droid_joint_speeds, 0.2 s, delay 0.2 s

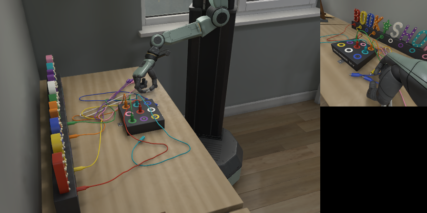R joints 59 -13 91 35 -51 -28, 377 -241 41, 22 26 -94, 76 -65 0, 10, tips 22 35 129, 23 77 131, 8 52 89, -14 48 80. Torso joints 827. Base. Camera 1710 186 840, -82 -22 -53, -26 97 -1

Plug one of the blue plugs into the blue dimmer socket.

[0.00, 0.01, -0.02, 0.00, 0.00, -0.01, 0.91, 0.000, 0.000, 0.000, 0.000, 0.000, 0.000, 0.000, 0.000, 0.000, 0.000, 0.000, 0.000, 0.000, 0.000, 0.000, 0.00]
